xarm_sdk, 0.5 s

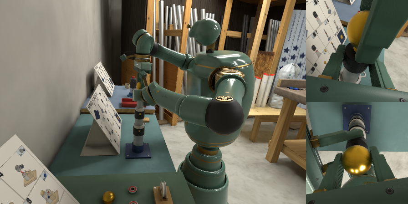R 421 88 355, 0 0 -100, 31 -95 0, 42. L 422 87 310, 22 -91 -34, -97 -24 1, 39. Base. Camera 433 919 575, -8 -94 -33, -100 6 7
right.set_servo_cartesian([420.7, 87.9, 354.6, 179.8, 0.3, 18.2])
right.set_gripper_position(328)
left.set_servo_cartesian([421.8, 86.9, 310.4, 178.8, -69.9, -75.0])
left.set_gripper_position(301)
base.move(0.0, 0.0, 0.0)

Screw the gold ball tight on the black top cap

right.set_servo_cartesian([421.2, 88.5, 354.0, 179.9, 0.2, -47.4])
right.set_gripper_position(268)
left.set_servo_cartesian([421.6, 87.2, 309.8, 179.2, -69.8, -75.3])
left.set_gripper_position(1)
base.move(0.1, -0.1, 0.0)
